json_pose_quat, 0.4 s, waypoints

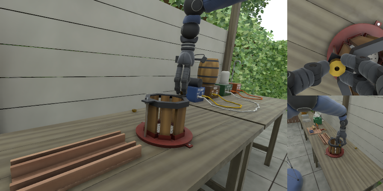R 430 -764 190, 1 4 -100, 21 98 4, 15, tips 0 -19 176, 15 18 177, -15 18 178. Base. Camera 409 -43 297, 27 -94 -20, -96 -29 6
{"arm": {"position": [0.430, -0.764, 0.190], "rotation": [0.002, 0.106, 0.994, 0.019], "gripper": 0.015, "thumb": [0.000, -0.019, 0.176], "index": [0.015, 0.018, 0.177], "middle": [-0.015, 0.018, 0.178]}, "base": [0.000, 0.000, 0.000]}

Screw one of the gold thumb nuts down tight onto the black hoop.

{"arm": {"position": [0.429, -0.762, 0.189], "rotation": [0.009, 0.475, 0.880, 0.017], "gripper": 0.000, "thumb": [0.000, 0.007, 0.164], "index": [0.015, -0.002, 0.169], "middle": [-0.015, -0.005, 0.167]}}
